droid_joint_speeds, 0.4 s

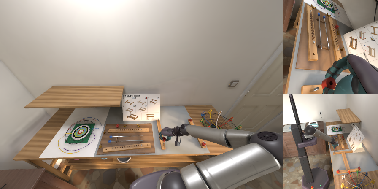R joints 85 63 54 120 -25 22 -76, 386 -122 122, 1 0 -100, 63 78 1, 18, tips 15 29 124, 23 61 125, 6 64 125, -11 42 56, -22 42 51. Torso joints 850. Base. Camera 26 135 890, 78 -15 -60, -19 -98 0

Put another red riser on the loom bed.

[0.00, 0.03, -0.03, 0.00, -0.02, -0.02, -0.02, 0.96, 0.000, 0.000, 0.000, 0.000, 0.000, 0.000, 0.000, 0.000, 0.000, 0.000, 0.000, 0.000, 0.000, 0.000, 0.000, 0.000, 0.000, 0.000, 0.000]
